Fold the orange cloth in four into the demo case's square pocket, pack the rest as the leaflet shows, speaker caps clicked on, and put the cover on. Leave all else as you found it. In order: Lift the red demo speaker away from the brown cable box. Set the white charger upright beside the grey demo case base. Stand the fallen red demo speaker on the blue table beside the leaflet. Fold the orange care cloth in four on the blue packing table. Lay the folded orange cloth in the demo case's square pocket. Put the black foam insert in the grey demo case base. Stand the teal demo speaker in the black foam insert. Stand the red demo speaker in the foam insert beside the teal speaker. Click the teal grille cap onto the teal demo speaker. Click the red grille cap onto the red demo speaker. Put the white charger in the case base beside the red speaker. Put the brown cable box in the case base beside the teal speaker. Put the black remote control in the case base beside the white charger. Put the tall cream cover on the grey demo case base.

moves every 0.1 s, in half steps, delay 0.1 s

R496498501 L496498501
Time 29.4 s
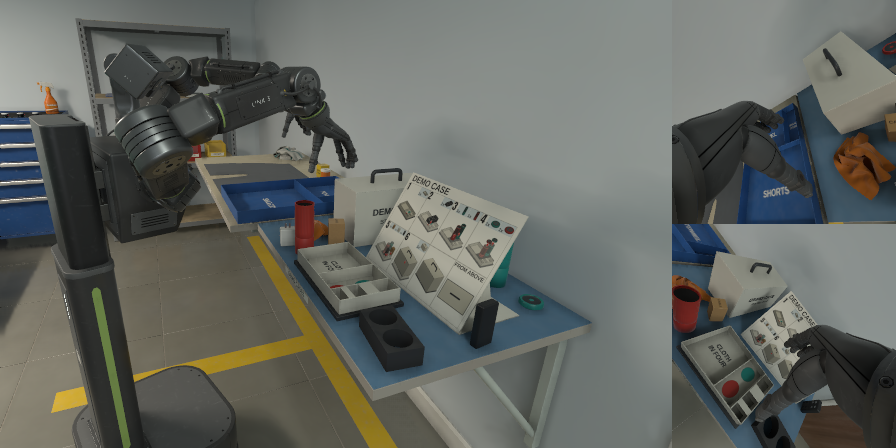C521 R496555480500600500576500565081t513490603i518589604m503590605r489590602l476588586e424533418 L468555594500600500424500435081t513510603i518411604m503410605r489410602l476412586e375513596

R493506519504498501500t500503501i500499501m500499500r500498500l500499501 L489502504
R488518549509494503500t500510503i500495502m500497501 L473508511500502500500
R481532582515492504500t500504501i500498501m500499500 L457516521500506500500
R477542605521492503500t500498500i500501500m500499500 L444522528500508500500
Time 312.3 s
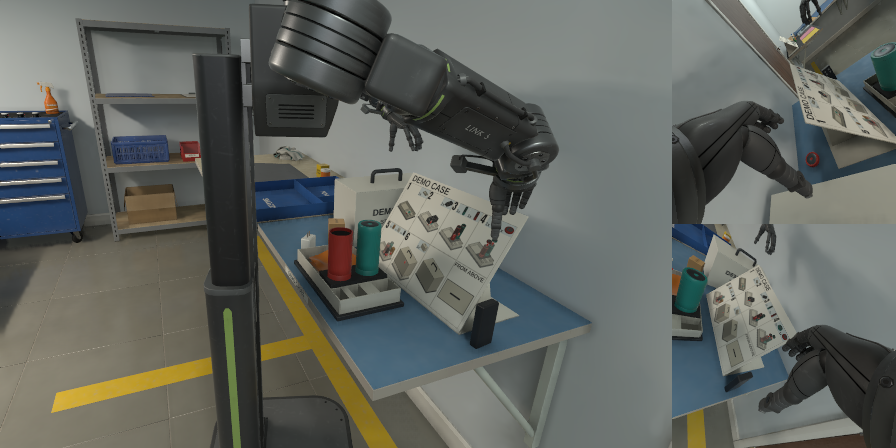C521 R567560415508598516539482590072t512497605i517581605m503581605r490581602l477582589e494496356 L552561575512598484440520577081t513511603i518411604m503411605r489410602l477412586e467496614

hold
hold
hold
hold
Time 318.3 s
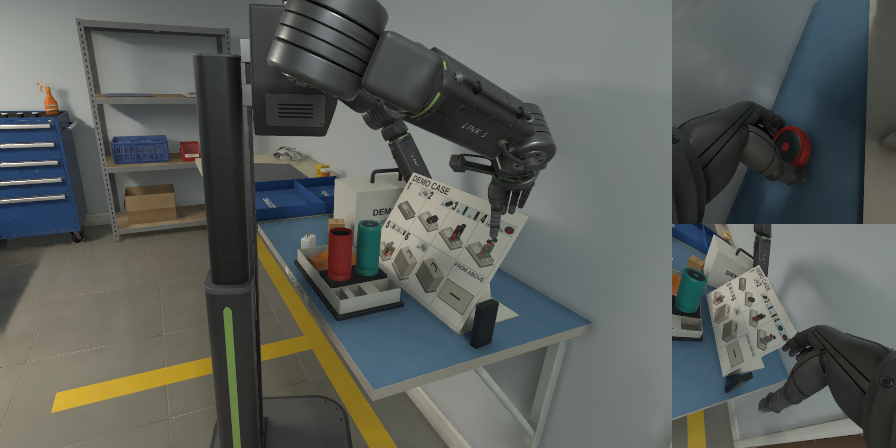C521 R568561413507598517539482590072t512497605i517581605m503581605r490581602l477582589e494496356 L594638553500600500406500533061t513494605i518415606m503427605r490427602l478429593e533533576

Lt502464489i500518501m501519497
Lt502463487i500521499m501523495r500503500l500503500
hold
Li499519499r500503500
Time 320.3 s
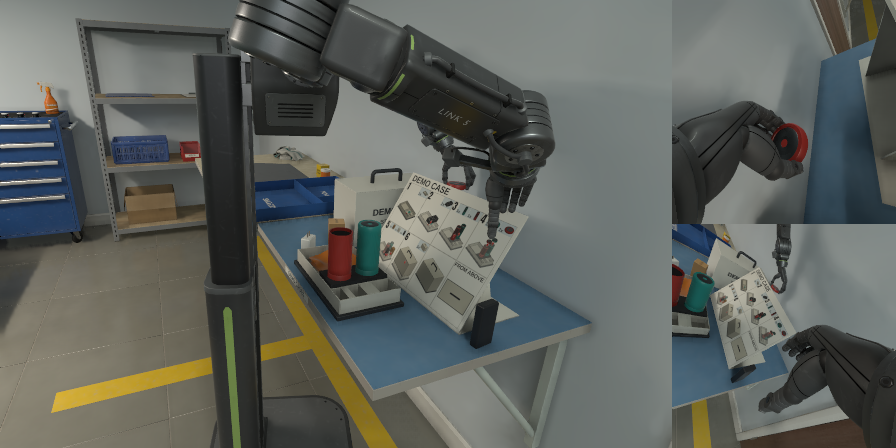C521 R562556401508598517541481589072t512497605i517581605m503581605r490581602l477582589e483491356 L592578555500600501412500548052t512488605i517423607m502424605r490429602l477427591e524483598

R482486468 L459368472498528502500e427482547
R481486471500502500500 L448378458498532502500e432506544
R483486470 L436392444500534502500e445522536
R483486470500504500500 L425422426500536500500e467520522
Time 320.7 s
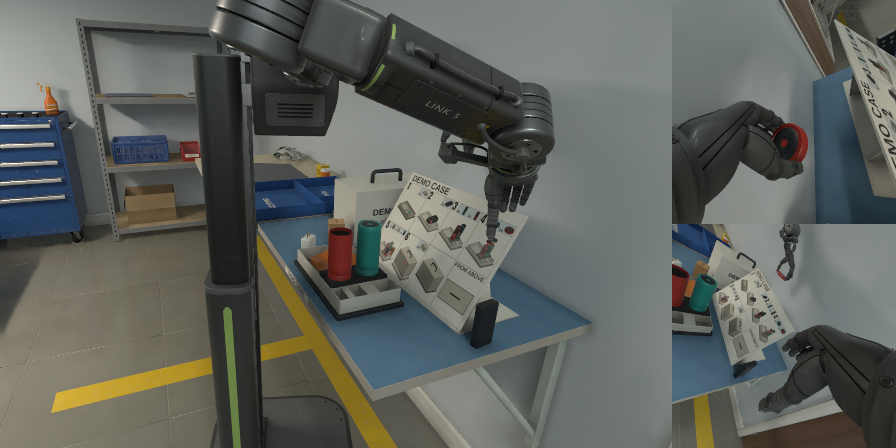C521 R559554396508598517542481589072t512497605i517581605m503581605r490581602l477582589e479490357 L585556550499600500421499561052t512488605i517423607m502424605r490429602l477427591e512482605

R483486470 L418454410500538500500
R483486470 L418490398500536500500
R483488470500502500500 L423518391498532502500
R482488468 L427540391498528500500
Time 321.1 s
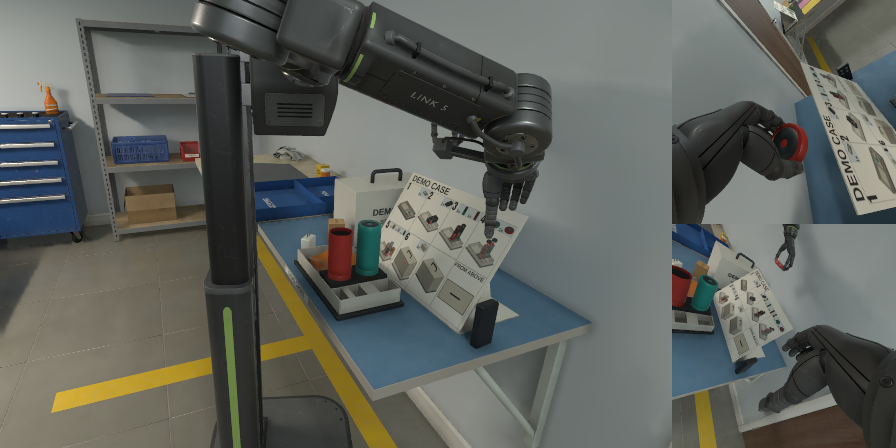C521 R557552391508598517543481588072t512497605i517581605m503581605r490581602l477582589e476488357 L574548536500600501434499575052t512488605i517423607m502424605r490429602l477427591e511483606

R482488468502502500500 L433554390498526500500
R483486470 L435564393498524500500e578522448
R481486471500502500500 L440568395498522500500m502524495
R483486472 L446572396498520498500
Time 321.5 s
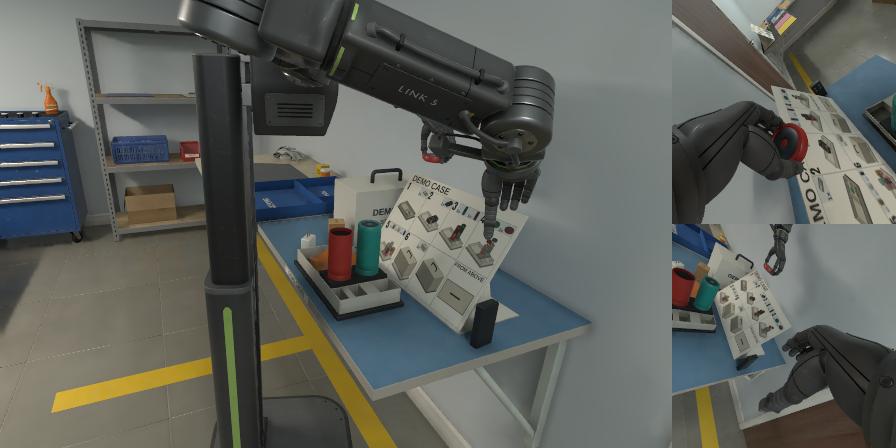C521 R554549385509598518544480587072t512497605i517581605m503581605r490581602l477582589e472487358 L562558515500600501448499585052t512488605i517423607m502424605r490429602l477427591e526486597

R483486474500502500500 L448574395498518498500
R484488476 L452576395498518498500
R486490478 L453574392498518498500
R487490482500502500500 L455566388498518498500e560580401
